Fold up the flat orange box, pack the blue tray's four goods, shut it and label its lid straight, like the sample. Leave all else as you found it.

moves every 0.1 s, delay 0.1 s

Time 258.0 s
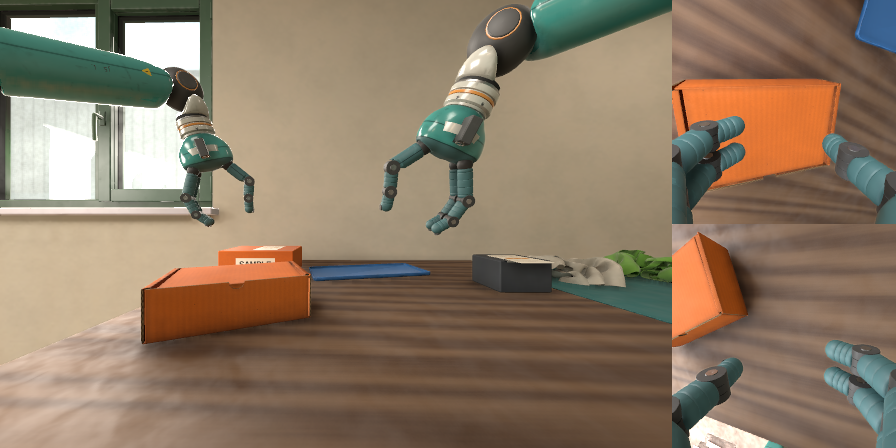C500 R529493329461589522592538508063t500459646i512540646m488539646e612434273 L446490357531594514588467534060t500539646i512462646m488462647e393457287 E500500

R493504498497501512500e509515499
R492503498497502514500e511518498
R493502500497503515500e512517496
R494501501497504517500e513517494
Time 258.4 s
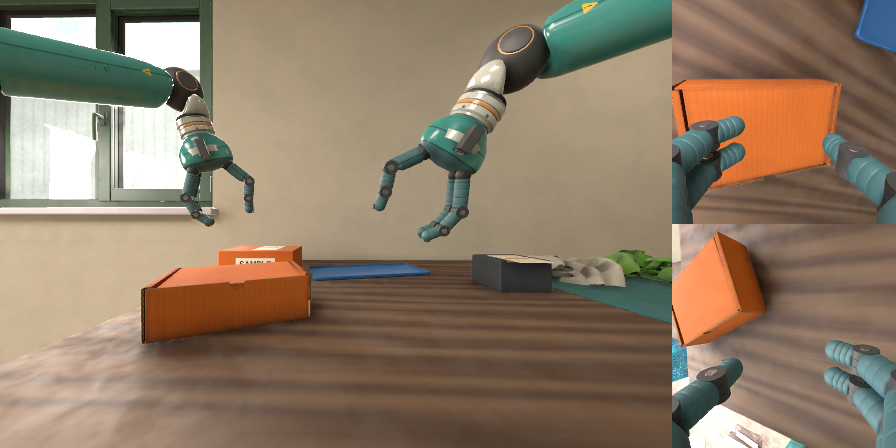C500 R525494329446582519584554504063t500459646i512540646m488539646e616439272 L446490357531594514588467534060t500539646i512462646m488462647e393457287 E500500

R497499503497505518500e515520492
R501498506497507519500
R505497509498510520500
R509495512499512520500e516520485
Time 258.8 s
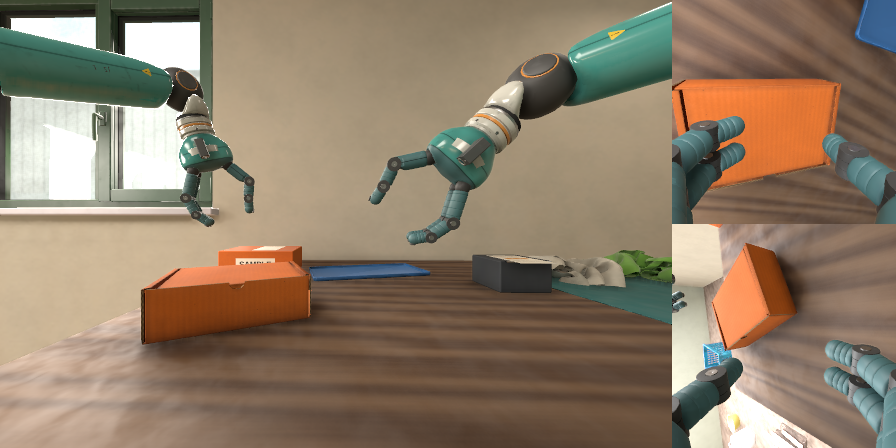C500 R523494330428566521567574495063t500459646i512540646m488539646e622448269 L446490357531594514588466534060t500539646i512462646m488462647e393457287 E500500

R514495514499513519500e515518484
R521496517499516517500e515515481
R527495519500518516500e514514480
R533497519501519515500
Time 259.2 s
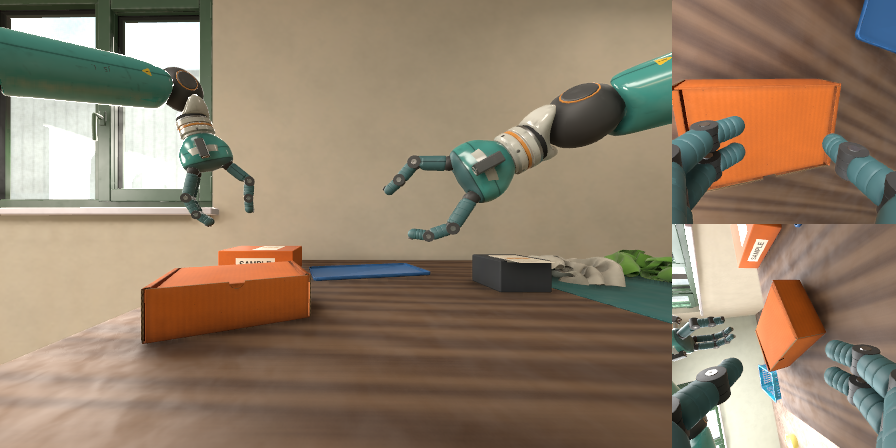C500 R529491337418545537541589483063t500459646i512540646m488539646e628455262 L446490357531594514588467534060t500539646i512462646m488462647e393457287 E500500

R539500520501521512500
R543502519501522510500
R546503517501522508500
R550506515500522506500
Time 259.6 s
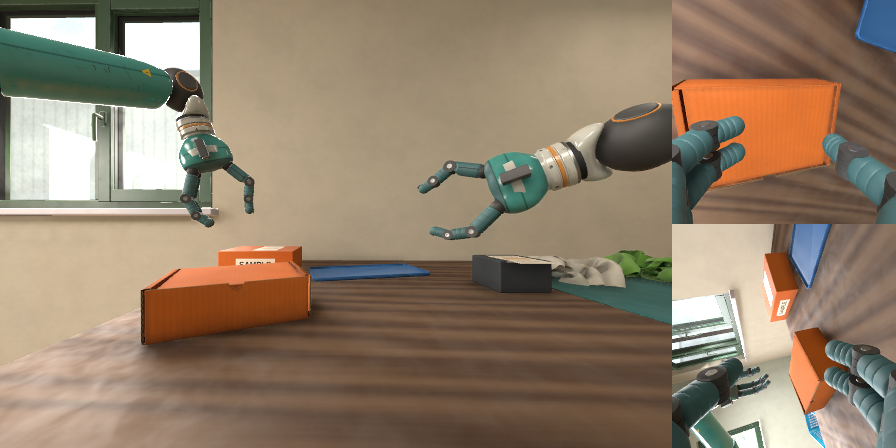C500 R546490346427529561517595475063t500459646i512540646m488539646e633458252 L446490357531594514588466534060t500539646i512462646m488462647e393457287 E500500

R552507512500523504500
R551509509500522501500
R550509505500521499500e502493484
R549510503499520498500
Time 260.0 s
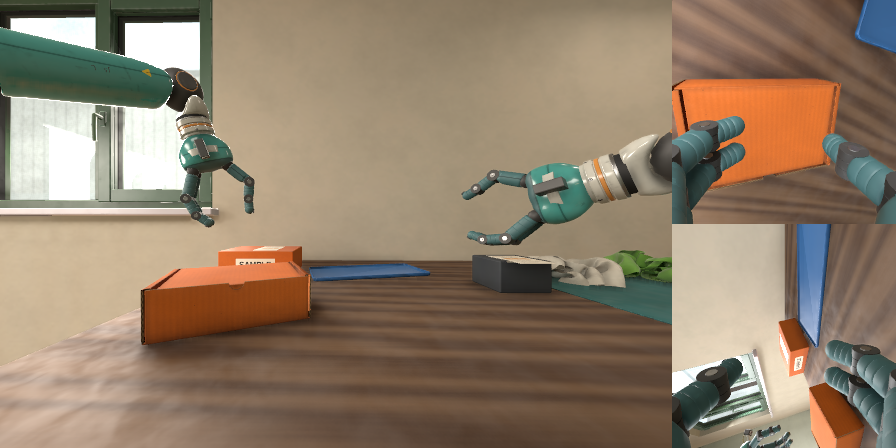C500 R568493352449525582502596472063t500459646i512540646m488539646e636456243 L446490357531594514588466534060t500539646i512462646m488462647e393457287 E500500

R546511499498519497500
R542509498498518497500
R538510496498516496500
R533509495498514496500
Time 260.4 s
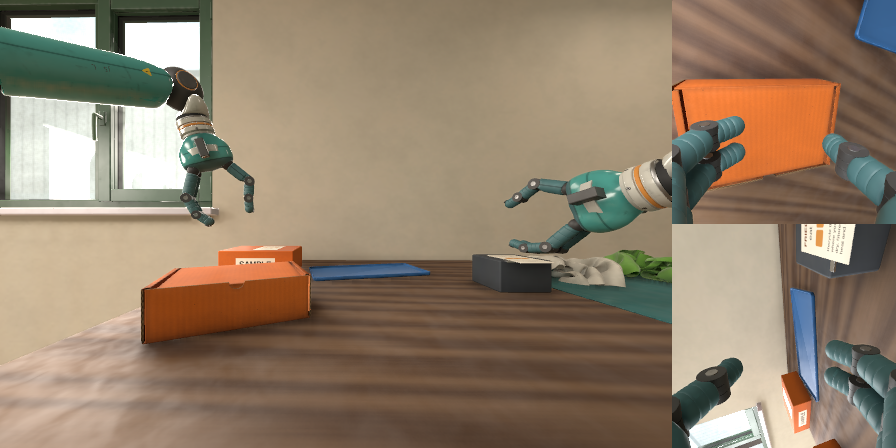C500 R589497352476528593498595470063t500459646i512540646m488539646e636452237 L446490357531594514588466534060t500539646i512462646m488462647e393457287 E500500

R529507494497512496500
R524506494497510496500e497490496
R519505495498508496500e497491498
R515505496498507497500e498494499
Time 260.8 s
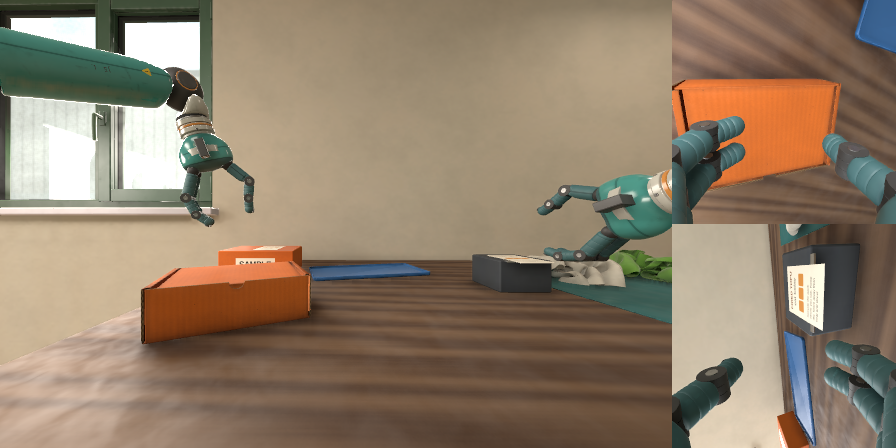C500 R602500350494532594498595467063t500459646i512540646m488539646e635448234 L446490357531594514588467534060t500539646i512462646m488462647e393457287 E500500

R510502497499505498500e499496499
R506501498
hold
hold
